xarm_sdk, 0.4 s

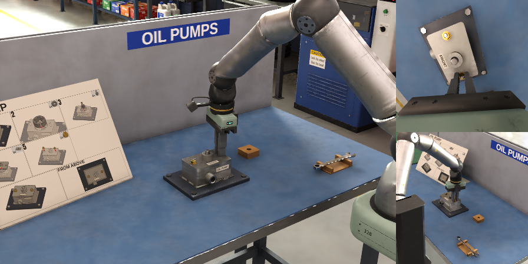R 227 -480 82, 1 -1 -100, -25 -97 0, 12. Base. Camera 1093 606 734, -54 -74 -39, -81 58 1
arm.set_servo_cartesian([226.6, -480.2, 81.5, 179.8, -0.4, -14.3])
arm.set_gripper_position(95)
base.move(0.0, 0.0, 0.0)

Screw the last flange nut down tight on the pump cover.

arm.set_servo_cartesian([226.7, -480.2, 69.9, 179.9, -0.2, -56.3])
arm.set_gripper_position(1)
base.move(-0.1, 0.0, 0.0)
